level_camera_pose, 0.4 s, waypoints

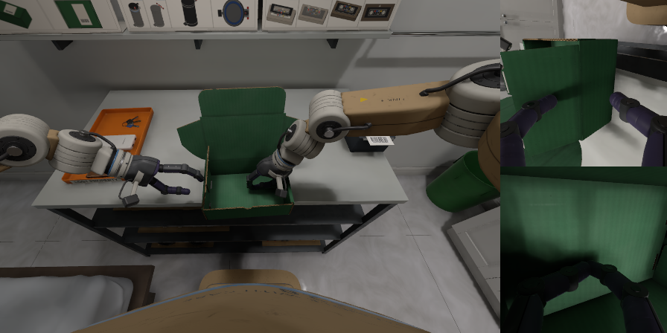R 18 517 293, -41 91 2, -91 -41 -3, 0, tips 0 0 141, 0 8 146. L -152 438 256, 76 64 7, -64 76 -7, 58, tips 0 37 146, 0 -38 147. Base. Head 0 54. Camera 1311, 0 81 58, 100 0 0
R505629323459591502409459497000t500500500i500500500 L462610314576564507436576493058t500500500i500500500 B500500500 E500500

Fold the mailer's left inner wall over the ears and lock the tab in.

R505630323460591502409460497000t500522486i500456465 L467617315575566505434575495027t500490499i500514498
